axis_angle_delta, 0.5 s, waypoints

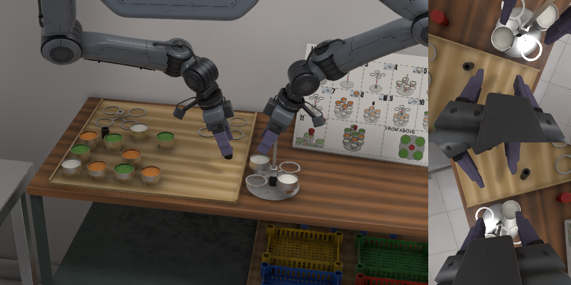R 188 -199 130, 8 39 -92, 98 -18 0, 63. L 214 -98 105, 1 -33 -94, -100 -2 0, 63. Base. Camera -1400 -122 1057, 86 3 -51, 4 -100 2

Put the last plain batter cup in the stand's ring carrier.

right position: 7.3 17.9 1.5; rotation: 0.63 -0.11 -0.77 6.0
left position: -1.5 18.7 -1.1; rotation: -0.01 0.01 1.00 18.3
base: 0.0 0.0 0.0
